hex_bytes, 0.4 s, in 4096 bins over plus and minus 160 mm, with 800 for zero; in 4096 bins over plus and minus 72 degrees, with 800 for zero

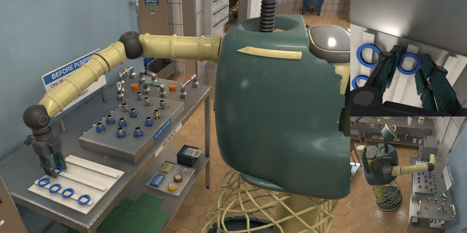R -505 725 867, 1 100 0, 46 0 89, 37. Base. Camera 750, -3 51 86, 100 6 0

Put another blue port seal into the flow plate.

80180168E800800800B07800800800
